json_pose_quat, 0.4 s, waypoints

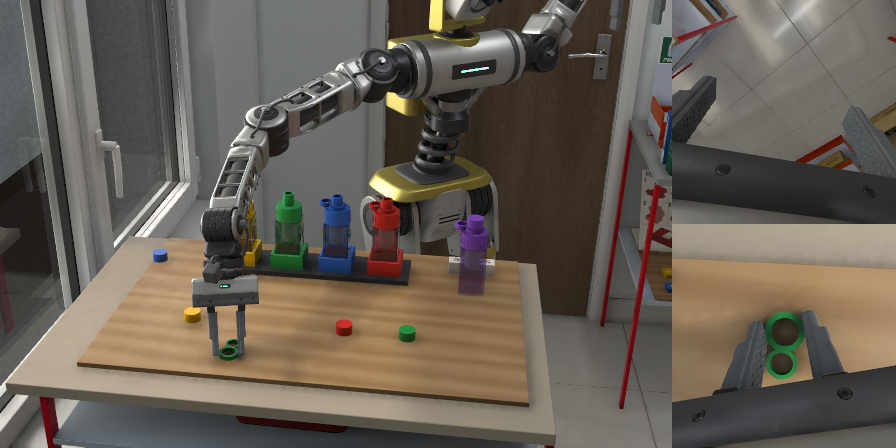R 418 -719 26, 39 -15 -91, -36 -93 0, 32. L 277 293 455, 0 0 -100, 0 100 0, 110. Base. Camera 1627 -1169 847, -80 43 -42, 48 88 0
{"right": {"position": [0.418, -0.719, 0.026], "rotation": [0.041, 0.960, -0.180, 0.210], "gripper": 0.032}, "left": {"position": [0.277, 0.293, 0.455], "rotation": [0.000, 0.000, 1.000, 0.000], "gripper": 0.110}, "base": [0.000, 0.000, 0.000]}

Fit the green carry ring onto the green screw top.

{"right": {"position": [0.395, -0.697, 0.102], "rotation": [0.027, 0.968, -0.130, 0.214], "gripper": 0.029}, "left": {"position": [0.277, 0.294, 0.455]}}
